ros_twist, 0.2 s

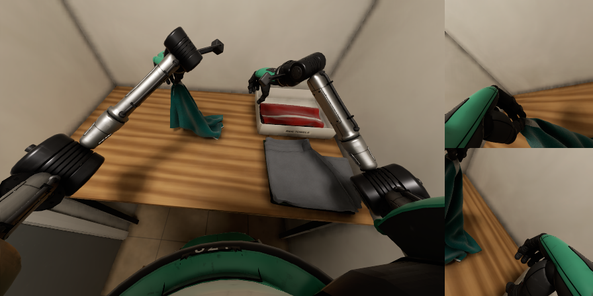R 596 -199 187, 22 9 -97, 92 30 24, 42, tips 15 18 124, 21 75 125, 4 76 125, -12 76 122, -28 78 109. L 627 88 246, 30 16 -94, -84 -41 -34, 0, tips 15 -46 122, 21 -58 126, 5 -55 125, -13 -50 121, -28 -52 109. Base. Head -7 49. Camera 114 -9 526, 59 -8 -81, -12 -99 1

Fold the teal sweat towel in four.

right_twist: {linear: {x: 0.013, y: 0.022, z: 0.000}, angular: {x: 0.00, y: 0.00, z: 0.00}}
right_gripper: {position: 0.042}
right_thumb: {thumb_x: 0.000, thumb_y: 0.000, thumb_z: 0.000}
right_index: {index_x: 0.000, index_y: 0.000, index_z: 0.000}
right_middle: {middle_x: 0.000, middle_y: 0.000, middle_z: 0.000}
right_ring: {ring_x: 0.000, ring_y: 0.000, ring_z: 0.000}
right_little: {little_x: 0.000, little_y: 0.000, little_z: 0.000}
left_twist: {linear: {x: -0.030, y: 0.128, z: -0.097}, angular: {x: -0.06, y: 0.15, z: -0.04}}
left_gripper: {position: 0.000}
left_thumb: {thumb_x: 0.000, thumb_y: 0.000, thumb_z: 0.000}
left_index: {index_x: 0.000, index_y: 0.000, index_z: 0.000}
left_middle: {middle_x: 0.000, middle_y: 0.000, middle_z: 0.000}
left_ring: {ring_x: 0.000, ring_y: 0.000, ring_z: 0.000}
left_little: {little_x: 0.000, little_y: 0.000, little_z: 0.000}
cmd_vel: {linear: {x: 0.000, y: 0.000}, angular: {z: 0.00}}
head: {pan: 0.00, tilt: 0.00}
